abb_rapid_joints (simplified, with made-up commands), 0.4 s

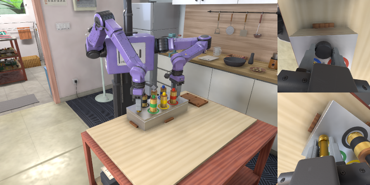R joints 139 -11 25 98 0 -47 163, 477 -42 120, 0 0 -100, -90 43 0, 26. L joints 109 72 62 136 -64 -95 -169, 361 233 121, 0 0 -100, 99 17 0, 40. Torso joints 733. Base. Camera 1371 -284 634, -88 24 -42, 26 96 -1
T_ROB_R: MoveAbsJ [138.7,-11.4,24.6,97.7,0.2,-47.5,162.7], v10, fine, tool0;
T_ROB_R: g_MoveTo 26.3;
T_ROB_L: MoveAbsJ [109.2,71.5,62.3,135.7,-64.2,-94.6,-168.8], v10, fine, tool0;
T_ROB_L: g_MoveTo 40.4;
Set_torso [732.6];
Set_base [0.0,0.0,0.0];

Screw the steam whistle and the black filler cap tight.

T_ROB_R: MoveAbsJ [138.9,-12.2,24.1,97.6,1.6,-47.2,165.9], v10, fine, tool0;
T_ROB_R: g_MoveTo 16.5;
T_ROB_L: MoveAbsJ [109.1,71.5,62.3,135.7,-64.3,-94.5,-168.9], v10, fine, tool0;
T_ROB_L: g_MoveTo 1.1;
